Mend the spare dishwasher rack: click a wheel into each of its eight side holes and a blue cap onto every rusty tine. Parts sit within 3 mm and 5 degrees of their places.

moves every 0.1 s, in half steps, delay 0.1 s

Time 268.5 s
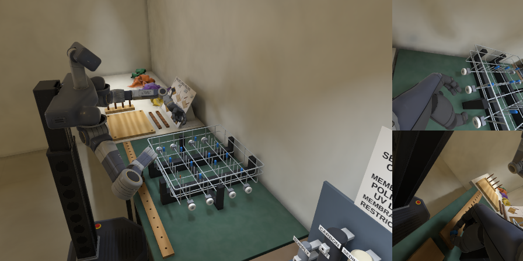C528 R422738563502599513435491576001t515534625i516557627m507543574r490540566l479539560e433673464 L474702657504547412414457474046t514484624i523423625m506422625r490460566l478461559e370672691

R499496499t501510497i502489496m500500497r500500497l501500497
R500478497i502490496m500500497
R503456497m500500497r500500497
R506434495500502500500t501510497m500500497r500500497l500500497
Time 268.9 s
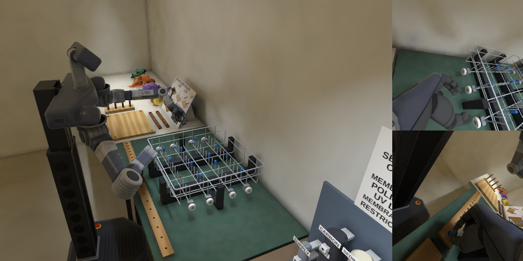C528 R423734563502599513435491576000t515534624i517555625m507543571r491540563l479539557e433672464 L474702657504547412414457474046t514484624i523423625m506422625r490460566l478461559e370672691

R512416489500504500500m500500497e502456485
R520400484500508500500m500500497r500500497e496446479
R532388478500510500500m500500497r499500497l500501498e488446476
R542384472500514500500e481446477
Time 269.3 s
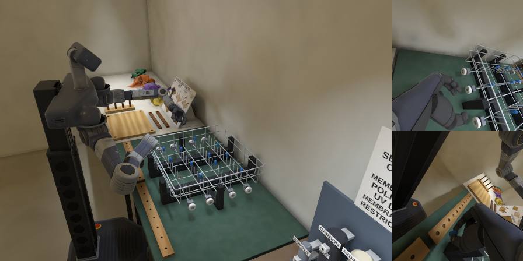C528 R427714560503599513439492578000t515534624i517556625m507544568r491540560l479539554e433663460 L474702657504547412414457474046t514484624i523423625m506422625r490460566l478461559e370672691

R552388465500516500500m500500497r500501497l500501498e474450472
R569404454500520500500e470460476
R587424444500522500500e467470476
R600452434501524501500m500501498r499501499l500501499e471482483
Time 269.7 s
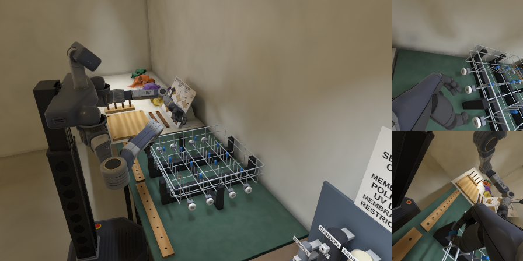C528 R440692551505599512450492586000t515534624i517556625m507544565r490541557l478541552e427652454 L474702657504547412414457474046t514484624i523423625m506422625r490460566l478461559e370672691

R607478430501526501500e478498488
R609502429500526500500e486506494
R606518431499524499500r500502499e497508500
R591532439497520500500e506512503
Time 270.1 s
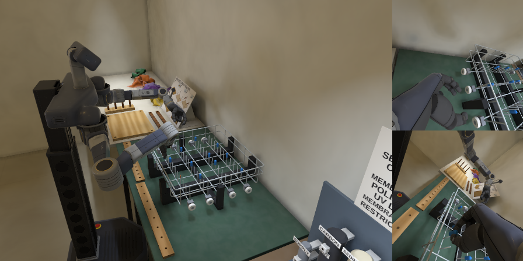C528 R464688536507599512467491594001t515534624i517556625m507545563r490542556l478542551e421651451 L474702657504547412414457474046t514484624i523423625m506422625r490460566l478461559e370672691

R575542452499514499500e512520508
R555544465499510499500e514518509
R535540476499506499500
R516524488
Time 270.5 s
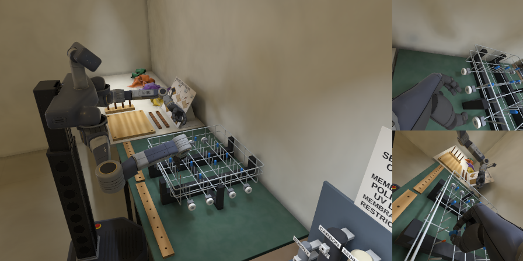C528 R479697526508599511477491597001t515534624i517556625m507545563r490543556l478542551e423654452 L474702656504547412414457474046t514484624i523423625m506422625r490460566l478461559e370672691

hold
hold
hold
hold
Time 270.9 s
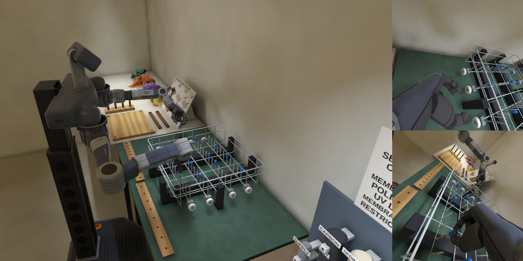C528 R481699525509599511477492597001t515534624i517556625m507545563r490543556l478542551e423656452 L474702656504547412414457474046t514484624i523423625m506422625r490460566l478461559e370672691

hold
R497506500497500500500
R496512498494500497500
R496516498
R497520500
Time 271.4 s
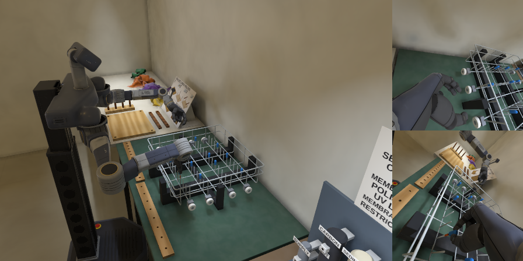C528 R481701525510599508477494597001t515534624i517556625m507545563r490543556l478542551e423656452 L474702656504547412414457474046t514484624i523423625m506422625r490460566l478461559e370672691

R497526500499500501500
R497528500
R499516501e501502501
R499504499t502510497i501491497
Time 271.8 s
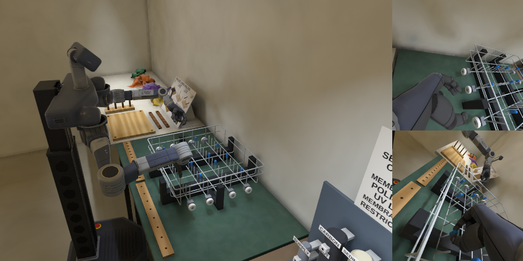C528 R481707525509599508477495597001t515534624i517556625m507545563r490543556l478542551e423659453 L474702656504547412414457474046t514484624i523423625m506422625r490460566l478461559e370672691

hold
hold
R497496500t502507498i501493498
Rt500502499i500497499
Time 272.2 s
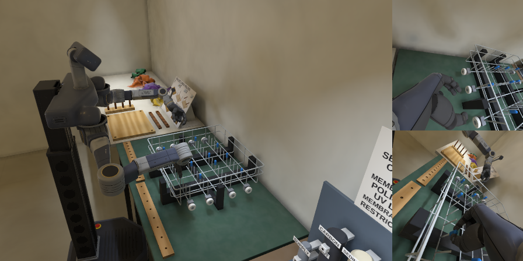C528 R480707525509599507477495597001t515535624i516556626m507545563r490543556l478542551e423658453 L474702657504547412414457474046t514484624i523423625m506422625r490460566l478461559e370672691

R499496499t500499500i500501500
R499496499t499498500i500502500
R500488497496500504500t500497500i500503500
R502480496493500510500t500496500i500503500
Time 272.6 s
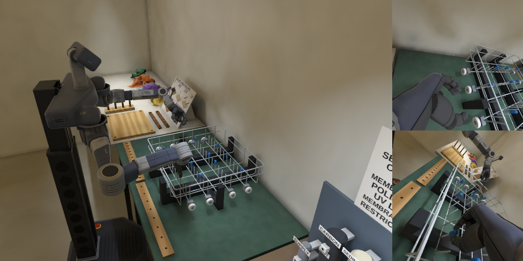C528 R480706525509599507477495597004t515533624i516558626m507545563r490543556l478542551e423658453 L474702656504547412414457474046t514484624i523423625m506422625r490460566l478461559e370672691

R506482489490500512500t500497500
R508488482491500511500t500499500i499504500m500499505r500499502l500499503
R505496485496500507500m500499504r500498506
R500504492m500498505r500498504l501497504
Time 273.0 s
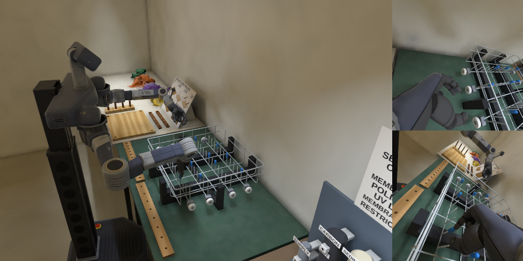C528 R482703522500600501477499597008t515530624i515563626m507544566r490542558l478541553e428654455 L474702657504547412414457474046t514484624i523423625m506422625r490460566l478461559e370672691

R499512496m500500506r500497504l501499505
R499516496r500498504l501499504
R500522494r500499503
R503528492m499500502e500502500
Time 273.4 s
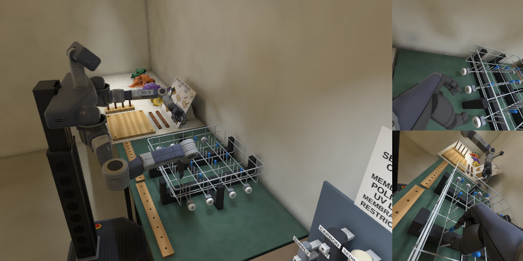C528 R482704522500600502477498597008t515530624i515563625m507543572r490539563l479539558e428654455 L473702657504547412413457474046t514484624i523423625m506422625r490460566l478461559e370672691

R503528492r500501501l500500501e500502500
R502528490494500500500r500501501
Rr500501501
Ri500503501
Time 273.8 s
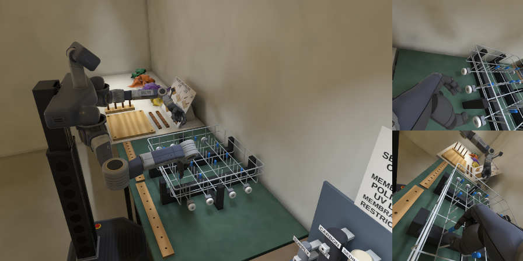C528 R482704522500600502477498597007t515530624i515561625m506543573r490540565l478539559e428654455 L473702657504547412413457474046t514484624i523423625m506422625r490460566l478461559e370672691

R502524490t500499500i499505501r500500501
R500510492m500500501
R499490493t500495500i499510501r500500501
R497462494t500487500i500519501
R496432493i500515500e500460497
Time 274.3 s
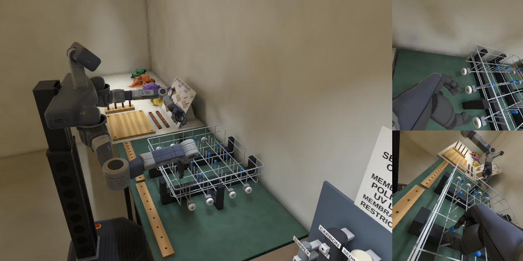C528 R482703521499600501477499597011t515529624i515566625m506543574r490540566l478539559e428654455 L474703657504547412414457474046t514484624i523423625m506422625r490460566l478461559e370672691

R495412483i500506500e499450496
R497406470e494450497
R500412459i500497500e492456497
R500422453e493464498
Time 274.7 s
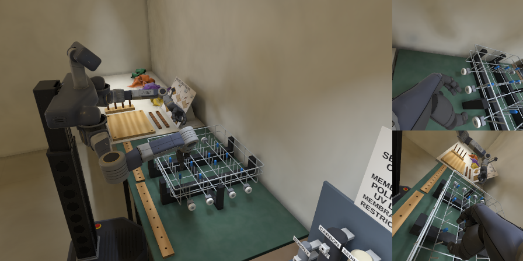C528 R482686517500600500477500597029t515517624i515579626m506543574r490540566l478539559e427644454 L474702657504547412414457474046t514484624i523423625m506422625r490460566l478461559e370672691

R499442458e493474498
R498464469e493484498
R498482483
R497494494
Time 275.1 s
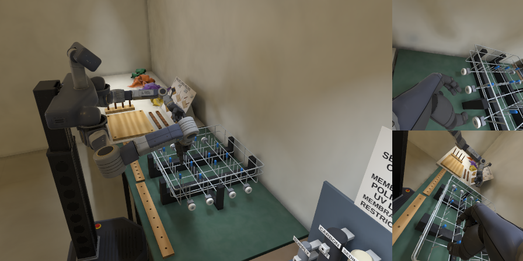C528 R482673509500600500477500597029t515516624i515577626m506543574r490540566l478539559e424638453 L474702656504547412414457474046t514484624i523423625m506422625r490460566l478461559e370672691

hold
hold
hold
hold
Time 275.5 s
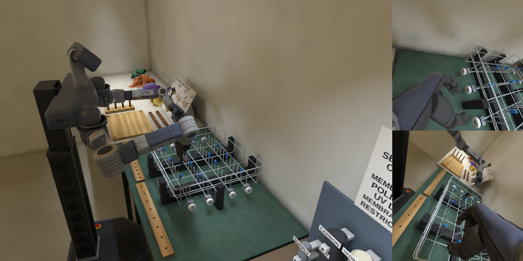C528 R482672508500600500477500597029t515516624i515577626m506543574r490540566l478539559e424638453 L474702656504547412414457474046t514484624i523423625m506422625r490460566l478461559e370672691

R499500501
hold
hold
R497500500
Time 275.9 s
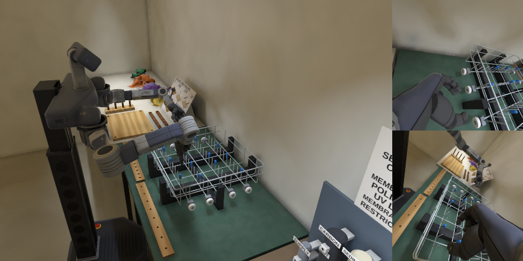C528 R482672508500600500477500597029t515516624i515577626m506543574r490540566l478539559e424638453 L474702656504547412414457474046t514484624i523423625m506422625r490460566l478461559e370672691

hold
hold
hold
hold
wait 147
done
